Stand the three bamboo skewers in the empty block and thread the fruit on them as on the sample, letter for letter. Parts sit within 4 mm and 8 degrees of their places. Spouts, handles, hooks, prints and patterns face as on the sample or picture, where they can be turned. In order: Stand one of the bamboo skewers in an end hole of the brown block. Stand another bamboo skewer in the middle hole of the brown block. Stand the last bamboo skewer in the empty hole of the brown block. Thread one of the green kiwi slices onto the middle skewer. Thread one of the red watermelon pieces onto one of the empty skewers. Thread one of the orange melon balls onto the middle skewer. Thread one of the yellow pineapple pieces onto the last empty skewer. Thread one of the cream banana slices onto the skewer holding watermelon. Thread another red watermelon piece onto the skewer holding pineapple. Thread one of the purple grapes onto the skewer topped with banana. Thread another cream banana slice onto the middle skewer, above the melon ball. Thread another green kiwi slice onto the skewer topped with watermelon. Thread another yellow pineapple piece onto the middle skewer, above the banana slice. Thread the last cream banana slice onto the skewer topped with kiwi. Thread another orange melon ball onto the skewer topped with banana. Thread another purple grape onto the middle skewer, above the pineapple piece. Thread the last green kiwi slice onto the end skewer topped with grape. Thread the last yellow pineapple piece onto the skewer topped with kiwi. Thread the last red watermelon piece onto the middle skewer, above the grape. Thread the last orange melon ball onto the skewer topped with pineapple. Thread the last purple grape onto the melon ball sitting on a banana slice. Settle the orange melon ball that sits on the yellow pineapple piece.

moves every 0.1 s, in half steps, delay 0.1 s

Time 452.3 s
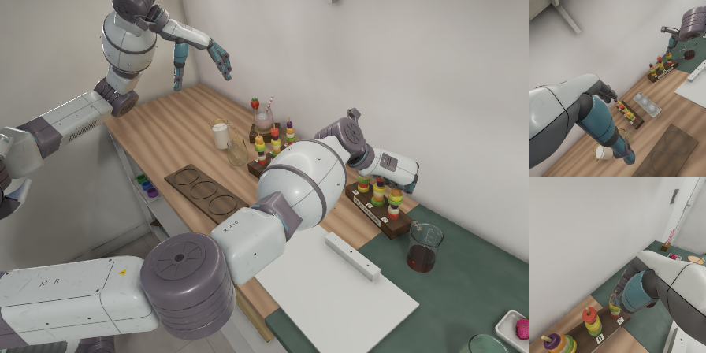C537 R568654425524588541587499451000t523548652i525570655m508555584e460607324 L444592485500600500405500469119t521514652i530370654m506370654e357616532

Rt499508497i501490496m500500497
Rt499506498i501491497m500500496
Rt499503499i501494498m500501497
R504532502t499504499
R504536502t499505499i501493498
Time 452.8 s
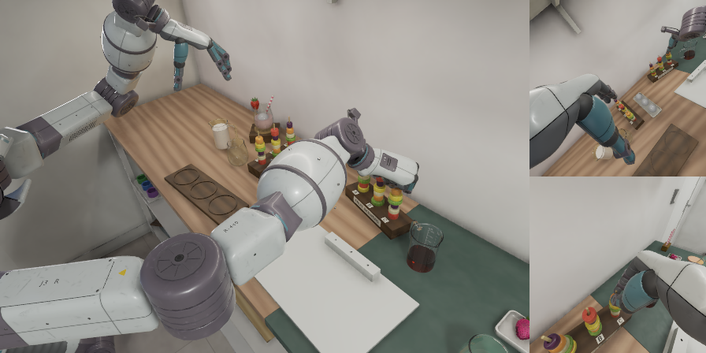C537 R568654425524588541587499451000t524548652i525570655m509556580e460607324 L444592485500600500405500469119t522514652i530370654m506370654e357617532

R501538503t499506498i501492497m500500499
Rt498506498
R504540502
Rt498507498i501490497
Rt498511497i501487496
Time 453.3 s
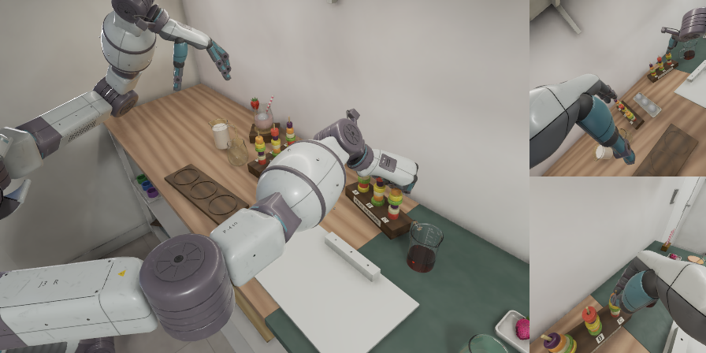C537 R568655425524588541587499451000t524548652i525571654m509556579e460608324 L444592485500600500405500469119t522514652i530370654m506370654e357616532

Rt499512496i502485495
Rt499511496i502486495
Rt498509497i501488496
Rt498506498i501491497
R503538504i500492497
Rt498505498
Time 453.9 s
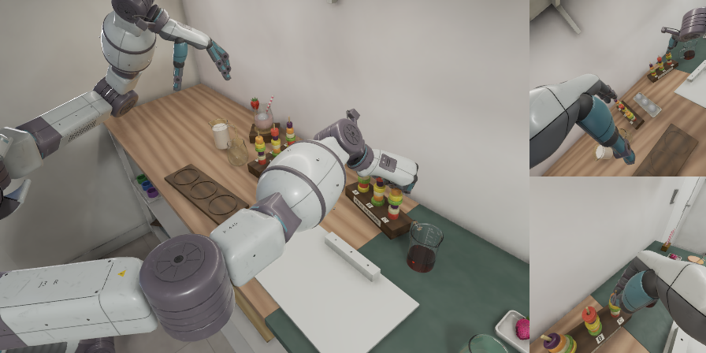C537 R568655425524588541587499451000t524548652i525570655m509556579e460608324 L444592485500600500405500469119t522514652i530370654m506370654e357616532

R502540505
Rt498507498i501490497
Rt499511497i502487496
Rt499514495i502484494
Rt499513496i502485495
Rt499511496i502487495
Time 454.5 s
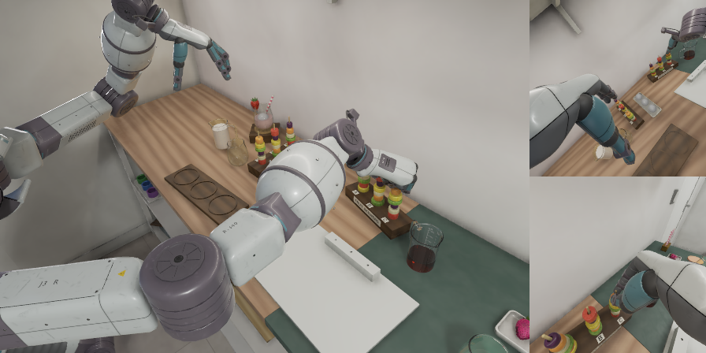C537 R567655425524588541587499451000t524548652i524570654m509556579e460608324 L444592485500600500405500469119t521514652i530370654m506370654e357616532

R503538504t499510497i502487496
R501528503t498506498i501491497m500500502
R501512503t498497500i500501499m500499506
R502502501t497489501i498509500m500500508
R502496501t498488501i499511500m500499511
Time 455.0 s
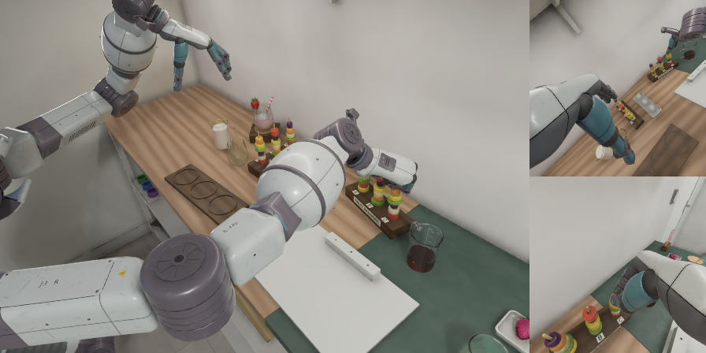C537 R567654425524588541587499451000t524548652i525570654m509555581e460607324 L444592485500600500405500469119t521514652i530370654m506370654e357617532

R500490500t498488501i498511501
R500484500t499495501m500499505
Rt500499500i500501500m500500502
Ri500499500
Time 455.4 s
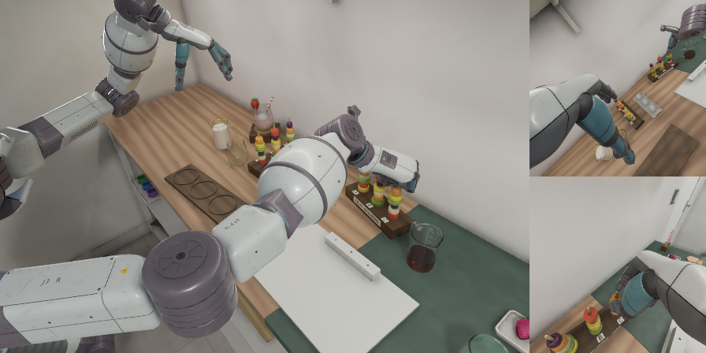C537 R567652425523589540587500451013t521535654i523582655m509554592e460606325 L445592486500600500405500469119t522514652i530370654m506370654e357616532

Rm500500501
hold
R500500500t500498500i500501500
R498484499t500495500i499505500
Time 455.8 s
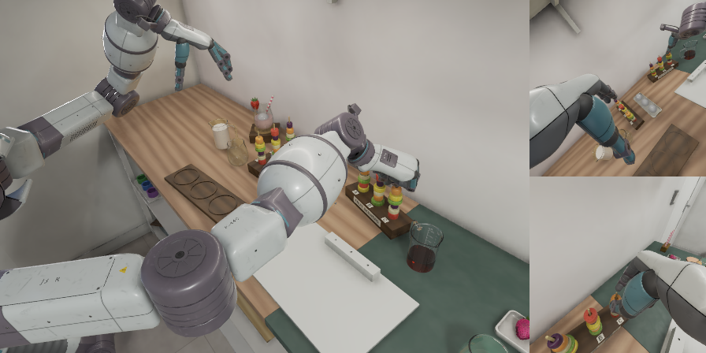C537 R568652425523589540587500451011t521536653i523581655m509554593e460606325 L445593486500600500405500469119t521514652i530370654m506370654e357616532

R496462500t500492500i499507500
R478440495
R454428489
R433430481
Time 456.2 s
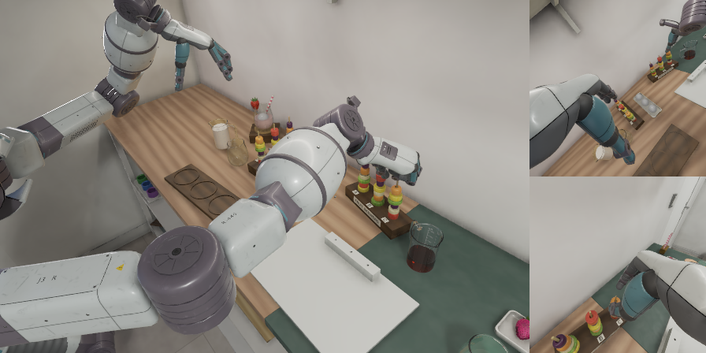C537 R566646425523589540587500451021t521529653i522587655m509554593e460602323 L445593486500600500405500469119t521514652i530370654m506370654e357616532

R421440479
R429458481
R449472489
R473488495
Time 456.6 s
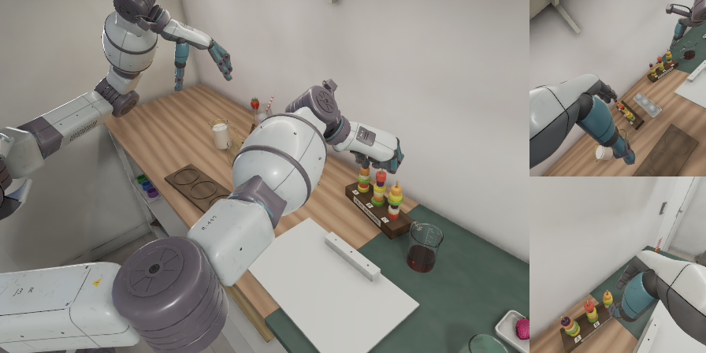C537 R552633421524588540587499451023t521528653i522588655m509554593e459596312 L444592485500600500405500469119t522514652i530370654m506370654e357616532

hold
hold
hold
hold
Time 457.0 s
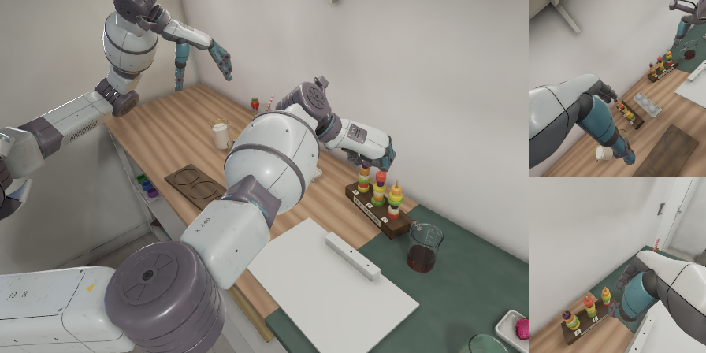C537 R548631421523589540587500451023t521528653i522588655m509554593e458595309 L445593486500600500405500469119t521514652i530370654m506370654e357616532

hold
hold
hold
hold
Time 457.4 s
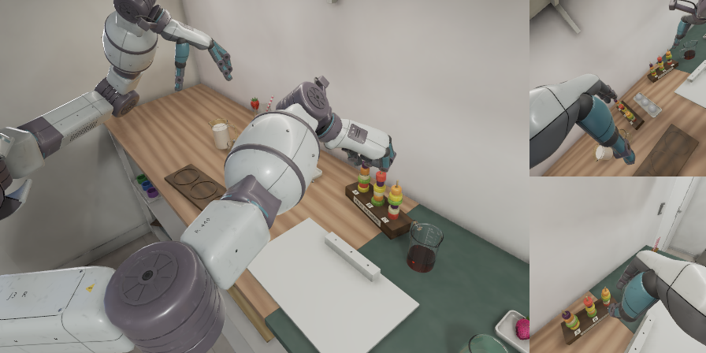C537 R548631421523589540587500451023t521528653i522588655m509554593e458595309 L445593486500600500405500469119t521514652i530370654m506370654e357616532

R500500500
hold
hold
hold
